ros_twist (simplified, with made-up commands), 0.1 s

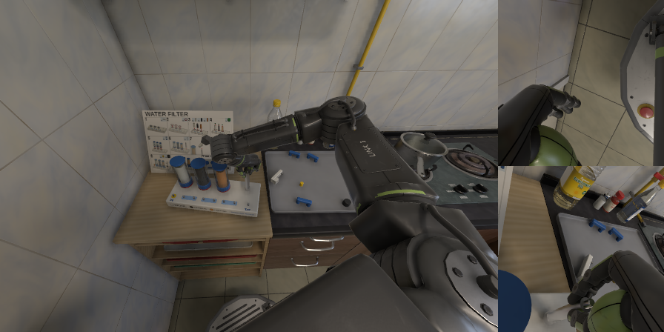R 499 -208 966, 0 -1 -100, 43 -90 1, 6, tips 14 36 124, 23 53 125, 6 62 126, -10 43 56, -22 42 51. L 28 257 493, -76 -24 -61, -39 -59 71, 96, tips 15 12 123, 21 -106 124, 4 -106 125, -13 -107 122, -28 -104 102. Base. Head -25 45. Camera 97 -35 1446, 64 -30 -71, -42 -91 0

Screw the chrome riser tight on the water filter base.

right_twist: {linear: {x: -0.009, y: 0.005, z: 0.000}, angular: {x: 0.00, y: 0.00, z: 0.45}}
right_gripper: {position: 0.000}
right_thumb: {thumb_x: -0.010, thumb_y: -0.110, thumb_z: 0.040}
right_index: {index_x: 0.009, index_y: 0.039, index_z: 0.010}
right_middle: {middle_x: 0.009, middle_y: 0.089, middle_z: 0.030}
right_ring: {ring_x: 0.000, ring_y: 0.000, ring_z: 0.000}
right_little: {little_x: 0.000, little_y: 0.000, little_z: 0.000}
left_twist: {linear: {x: 0.000, y: 0.000, z: 0.000}, angular: {x: 0.00, y: 0.00, z: 0.00}}
left_gripper: {position: 0.096}
left_thumb: {thumb_x: 0.000, thumb_y: 0.000, thumb_z: 0.000}
left_index: {index_x: 0.000, index_y: 0.000, index_z: 0.000}
left_middle: {middle_x: 0.000, middle_y: 0.000, middle_z: 0.000}
left_ring: {ring_x: 0.000, ring_y: 0.000, ring_z: 0.000}
left_little: {little_x: 0.000, little_y: 0.000, little_z: 0.000}
cmd_vel: {linear: {x: 0.000, y: 0.000}, angular: {z: 0.00}}
head: {pan: 0.00, tilt: 0.00}
